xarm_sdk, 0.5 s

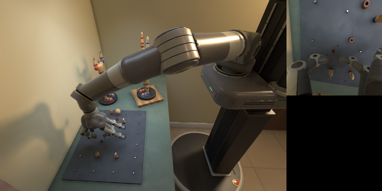R 691 148 56, 0 0 -100, -99 -14 0, 29, tips 0 -28 158, 30 124 157, 0 25 160, -30 124 158. Base. Camera 432 596 692, 4 -77 -63, -100 -2 -4
arm.set_servo_cartesian([691.4, 148.2, 56.2, -179.9, 0.2, -82.1])
arm.set_gripper_position(163)
arm.move_thumb(0.0, -27.8, 158.2)
arm.move_index(30.3, 124.4, 157.3)
arm.move_middle(0.0, 24.7, 160.2)
arm.move_ring(-30.3, 123.6, 158.1)
base.move(0.0, 0.0, 0.0)

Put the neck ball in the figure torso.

arm.set_servo_cartesian([691.8, 148.5, 17.8, -179.9, -0.3, -82.1])
arm.set_gripper_position(127)
arm.move_thumb(0.0, -22.8, 158.1)
arm.move_index(30.3, 125.7, 156.8)
arm.move_middle(0.0, 19.7, 160.2)
arm.move_ring(-30.3, 125.4, 156.9)
